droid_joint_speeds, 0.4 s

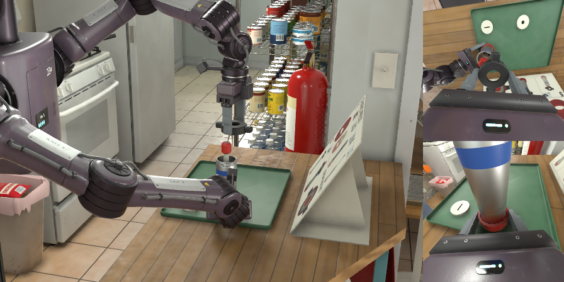R joints 65 10 -91 55 -32 36 -139, 540 155 25, -12 89 -44, 99 13 0, 67. L joints 128 25 -126 82 -77 35 119, 557 186 250, 1 1 -100, 38 93 1, 65. Torso joints 800. Base. Camera 626 -1221 729, -9 93 -35, 100 9 0

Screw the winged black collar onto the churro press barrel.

[0.00, 0.00, 0.00, 0.00, 0.00, 0.00, 0.00, 0.48, -0.06, 0.02, 0.06, 0.26, 0.14, -0.14, 0.80, 0.49, -0.001, 0.000, 0.000, 0.000]
